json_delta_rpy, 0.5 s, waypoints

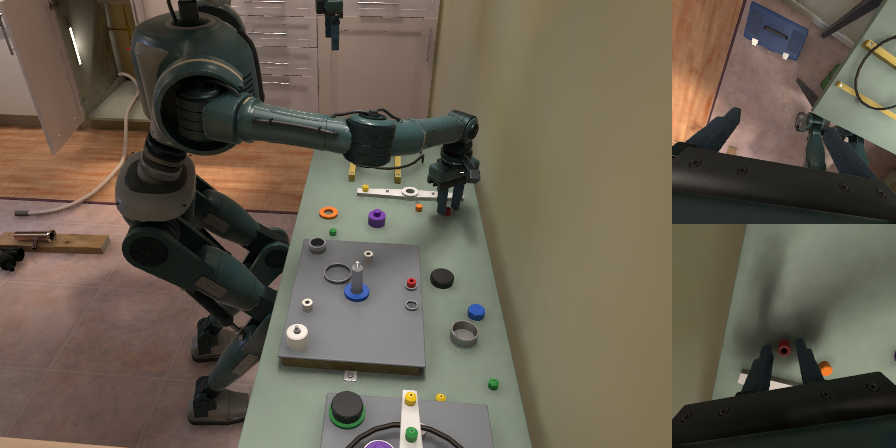R 576 -177 22, 0 0 -100, -94 -34 0, 31. L 387 402 249, 0 0 -100, 0 -100 0, 110. Base. Camera 145 -1172 741, 13 80 -59, 99 -16 0

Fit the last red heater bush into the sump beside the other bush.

{"right": {"position": {"x": 0.1, "y": -0.1, "z": 0.1}, "rotation": {"roll": 0.1, "pitch": 0.0, "yaw": 0.3}, "grip": 0.06}, "left": {"position": {"x": -0.7, "y": -0.3, "z": 0.6}, "rotation": {"roll": 0.1, "pitch": 0.0, "yaw": 0.0}}, "base": {"forward": -0.5, "left": -0.2, "turn_left": 0.0}}
